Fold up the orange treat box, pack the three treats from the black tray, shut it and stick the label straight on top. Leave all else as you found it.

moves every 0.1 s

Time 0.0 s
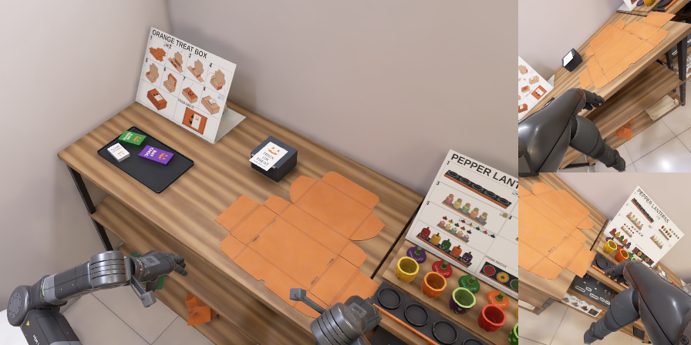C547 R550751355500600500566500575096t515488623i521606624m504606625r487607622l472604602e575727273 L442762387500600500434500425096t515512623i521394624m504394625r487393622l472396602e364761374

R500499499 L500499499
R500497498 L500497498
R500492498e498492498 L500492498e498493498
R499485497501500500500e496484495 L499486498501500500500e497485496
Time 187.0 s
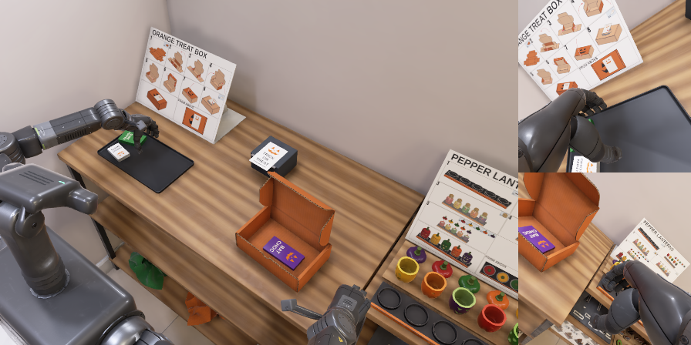C547 R548756367509598516549482585055t515512624i521582625m504582626r487582622l473585609e510667279 L403772532504600499457501410073t515497624i521409626m504409626r487409621l473411609e329719461

L460507549502496502500
L461507548502495502500
L463506545503495502500
L477503528
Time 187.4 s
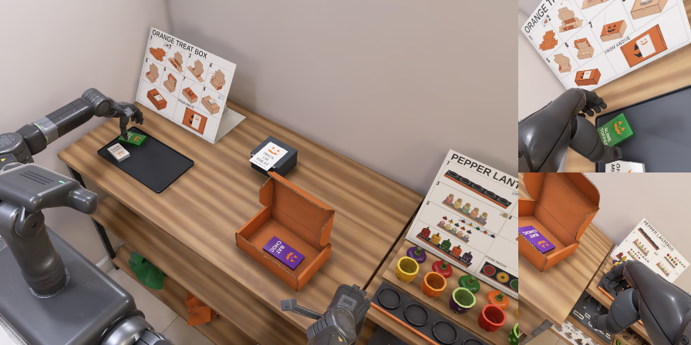C547 R548756367509598515549482585055t515512624i521582625m504582626r487582622l473585609e510667279 L387776552501600501463502407073t515497624i521409626m504409626r487409621l473411609e334721463

hold
L500498500
hold
L500501499t500498500i500501500m500503500r500503500l499500500
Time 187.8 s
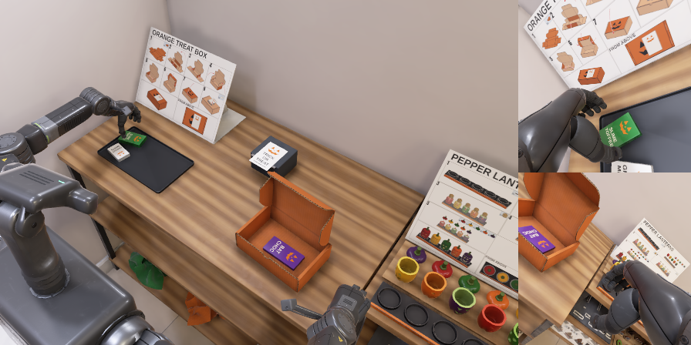C547 R548756367509598516549482585055t515512624i521582625m504582626r487582622l473585609e510667280 L386775553501600502463502407073t515497624i521409626m504409626r487409621l473411609e335721463

L501509499t500495500i500503500m500505500r500504500e501500500
L501518499m500504500
L501522499500499500500i500503500
L500523498t500497500i500501500m500501500
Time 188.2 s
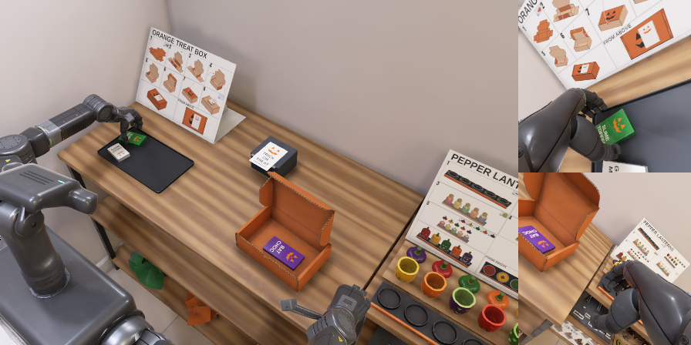C547 R548756367509598515549482585055t515512624i521582625m504582626r487582622l473585609e510667279 L387784552501600502464502407065t515493624i521413626m504414626r487413621l473414610e336723463

L499517499t500492500i500503500m500503500
L499510499t500499500i500499500m500501500
L500508499t500502500i500501500m500499500l499496499
L500508499
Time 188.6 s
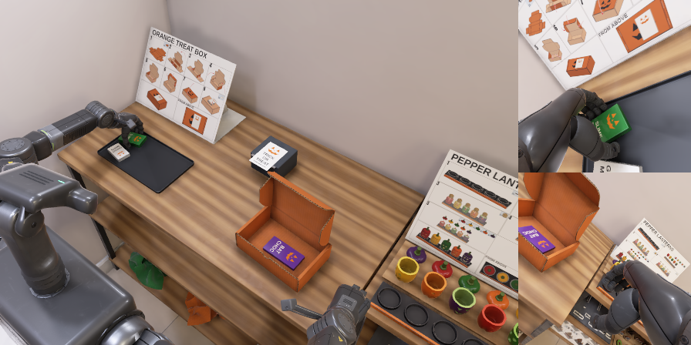C547 R548756367509598515549482585055t515512624i521582625m504582626r487582622l473585609e510667279 L386789552501600502464502407062t515491625i521413626m504414626r487413621l473412610e337725463

hold
L500501500t500501500
hold
Lt500501500
Lt500498500i500502500m500503500r500503500l500502500
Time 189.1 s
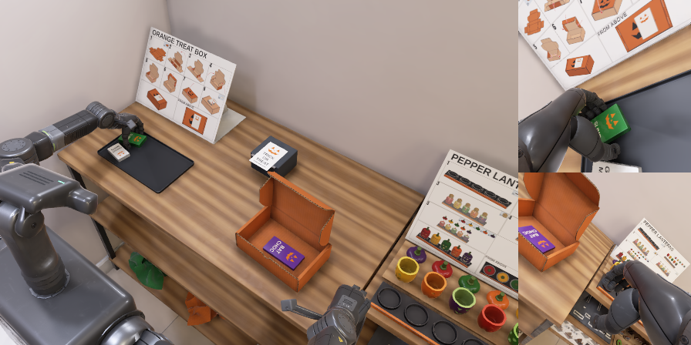C547 R548756367509598516549482585055t515512624i521582625m504582626r487582622l473585609e510667279 L386789552501600502464502407063t515492624i521414626m504414626r487413621l472410609e337725463

Lt500495500i500504500m500505500r500505500l500504500
Lm500505500r500505500l500505500
Li500504500m500505500r500505500l500505500
Lt500495500i500504500m500505500r500505500l500505500
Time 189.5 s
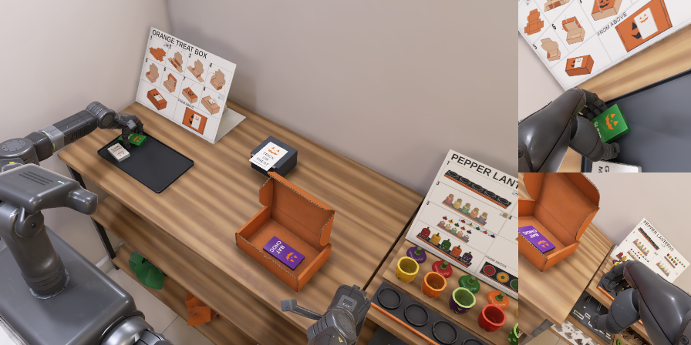C547 R548756366509598516549482585055t515512624i521582625m504582626r487582622l473585609e510667279 L386789552501600502464502407056t515490624i521419626m504420626r488419621l472417609e337726463

Li500504500m500505500r500505500l500505500
Lt500495500i500505500m500506500r500505500l500505500
Li500505500m500506500r500505500l500505500
Lt500499500i500506500m500501500r500505500l500505500
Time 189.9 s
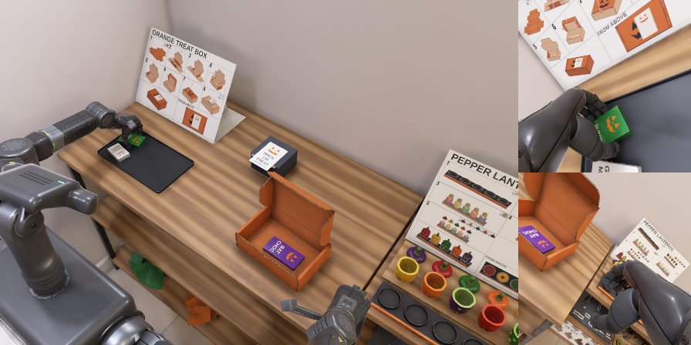C547 R548756366509598516549482585055t515512624i521582625m504582626r487582622l473585609e510667279 L386789552501600502464502407050t515489624i521424626m504425626r487425621l472423609e337725463

Li500506500r500501500l500505500
Lt500496500i500502499m500502499l500506500
Lt501488499i500504499m500504499r500501500
Lt501481498i500507498m500506498
